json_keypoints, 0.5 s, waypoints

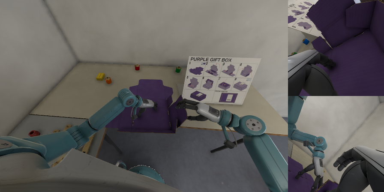R 429 -85 935, 15 70 -70, 15 68 72, 63, tips 14 7 124, 21 86 125, 4 85 125. L 459 94 795, 2 -1 -100, -68 73 -2, 96, tips 17 10 122, 21 -106 124, 3 -109 125. Base. Head 17 50. Camera 150 23 1335, 61 19 -77, 30 -96 0
{"right": {"points": [410.8, -169.0, 1019.0, 423.1, -113.2, 905.5, 435.4, -56.4, 965.4], "thumb": [14.2, 7.1, 124.2], "index": [21.0, 85.6, 125.3], "middle": [4.3, 85.4, 125.1]}, "left": {"points": [456.6, 95.4, 915.0, 419.9, 136.7, 793.7, 498.6, 51.6, 796.4], "thumb": [16.5, 9.5, 122.1], "index": [21.0, -105.5, 124.3], "middle": [3.5, -108.5, 124.9]}, "base": [0.0, 0.0, 0.000], "head": [0.300, 0.873]}

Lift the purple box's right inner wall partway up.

{"right": {"points": [405.8, -117.3, 1029.8, 411.3, -59.4, 917.4, 416.7, -3.6, 975.2], "thumb": [15.2, 10.1, 124.2], "index": [21.0, 85.8, 125.7], "middle": [4.3, 85.6, 125.2]}, "left": {"points": [455.7, 94.0, 905.9, 419.8, 133.2, 785.8, 491.9, 54.7, 785.9], "thumb": [16.5, 7.6, 123.0], "index": [21.2, -105.7, 124.2], "middle": [5.5, -102.6, 126.9]}, "base": [-0.1, -0.2, 0.000]}
